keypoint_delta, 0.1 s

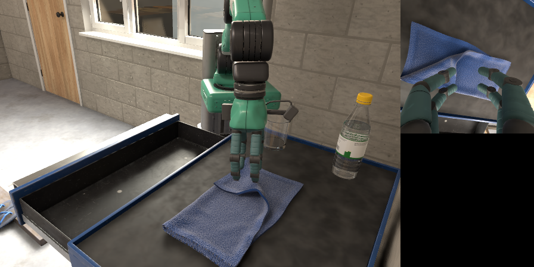R 104 349 531, 4 98 -17, -26 -16 -95, 41, tips 19 -28 147, 18 28 146, -18 28 146, -18 -29 146. Camera 572, 1 45 89, 100 -2 0

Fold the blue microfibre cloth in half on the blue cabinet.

R496496511518497509496503506t500500500i500500500m500500500r500500500
